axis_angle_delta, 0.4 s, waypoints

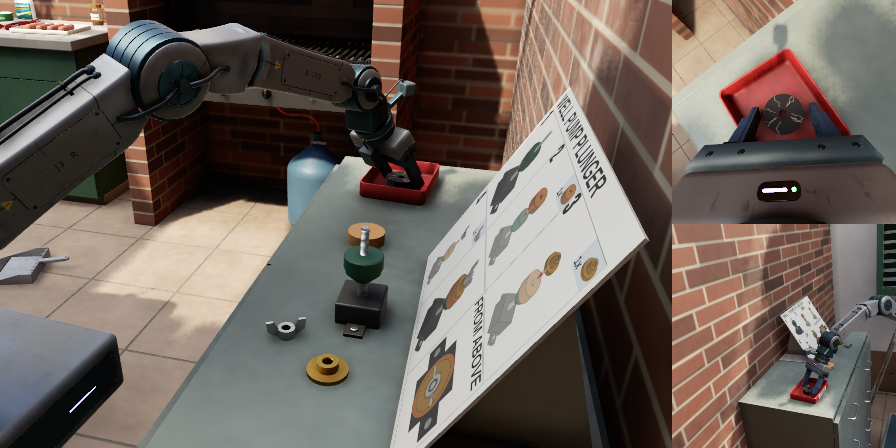R 461 693 23, 29 49 -82, 86 -51 0, 70. Camera 656 -344 432, -27 86 -44, 95 30 2

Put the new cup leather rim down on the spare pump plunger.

position: 0.0 0.0 1.2
